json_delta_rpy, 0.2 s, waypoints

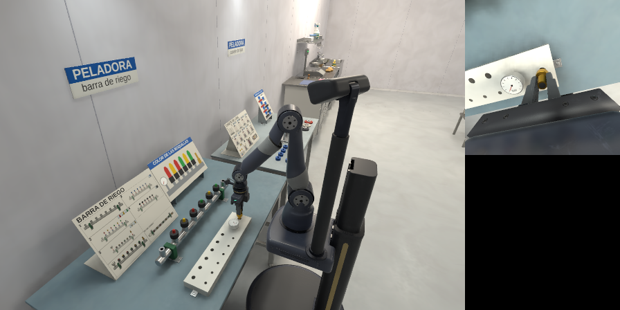R 331 79 79, 1 1 -100, 0 -100 -1, 18. Base. Camera -69 985 925, 38 -80 -47, -90 -43 -1

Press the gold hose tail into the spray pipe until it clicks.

{"arm": {"position": {"x": 7.4, "y": -6.4, "z": 48.7}, "grip": 0.08}}
